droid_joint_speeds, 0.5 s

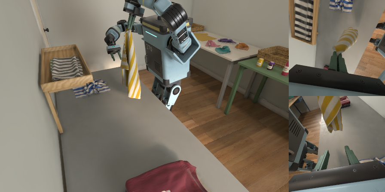R joints 89 75 -93 127 127 -44 -60, 323 -170 1073, -2 82 -58, 100 2 -1, 49. L joints 143 35 -82 109 119 -104 -10, 321 133 1380, 33 0 -94, -94 0 -33, 2. Torso joints 516. Base. Camera 715 1145 1611, -36 -75 -56, -90 44 0

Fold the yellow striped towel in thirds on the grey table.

[0.00, 0.00, 0.00, 0.00, 0.00, 0.00, 0.00, 0.56, 0.00, 0.00, 0.00, 0.00, 0.00, 0.00, 0.00, 1.00, 0.000, 0.000, 0.000, 0.000]
